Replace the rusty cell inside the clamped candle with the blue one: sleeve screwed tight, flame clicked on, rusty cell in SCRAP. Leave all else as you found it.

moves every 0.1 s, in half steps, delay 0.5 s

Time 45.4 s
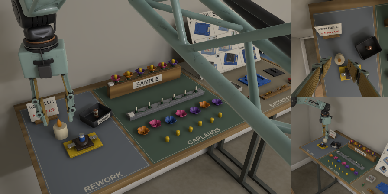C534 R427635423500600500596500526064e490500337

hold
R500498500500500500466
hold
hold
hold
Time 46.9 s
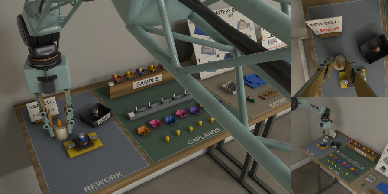C534 R428643423500600500596500527042e489504338

R580516458496494497500
R565536464496494497500
R535546480496494497500
R512542493498496497500
R500524500
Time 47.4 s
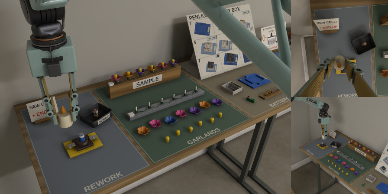C534 R439628416499600502595501533042e498481333

R498510501
hold
hold
hold
R500502500
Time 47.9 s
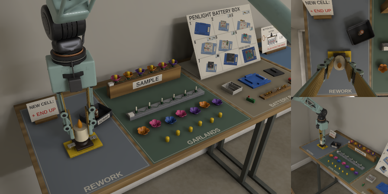C534 R448637411500600500593500536042e500480334

R500506500
R500510500
R500508500
R500508500
R502506499
R500504500
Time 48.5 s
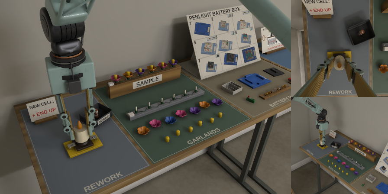C534 R448637411500600500593500536042e500480334

hold
hold
R500502500500534500500
R500502500500568500500
R500502500500584500500
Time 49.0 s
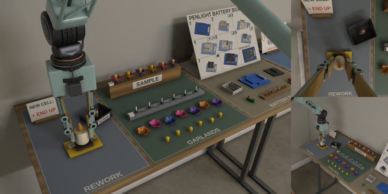C534 R448639411500600500593500536042e500481334

R500502500500586500500
R500502500500586500500
R500502500500584500500
R500502500500584500500
R500502500500586500500
